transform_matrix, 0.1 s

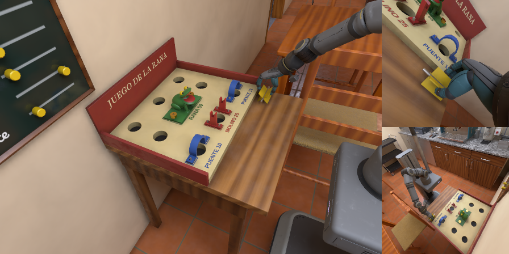R 448 -306 35, 0 0 -100, 100 -4 0, 26, tips 13 19 104, 18 58 105, 3 58 105. Base. Camera 315 493 623, 38 -60 -70, -88 -47 -8
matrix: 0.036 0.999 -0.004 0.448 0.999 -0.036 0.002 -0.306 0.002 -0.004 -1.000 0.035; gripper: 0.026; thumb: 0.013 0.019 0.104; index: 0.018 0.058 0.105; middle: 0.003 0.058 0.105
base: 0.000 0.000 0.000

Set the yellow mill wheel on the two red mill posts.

matrix: 0.036 0.999 -0.003 0.451 0.999 -0.036 0.002 -0.303 0.002 -0.003 -1.000 0.062; gripper: 0.010; thumb: 0.014 0.031 0.102; index: 0.017 0.049 0.103; middle: 0.003 0.053 0.104
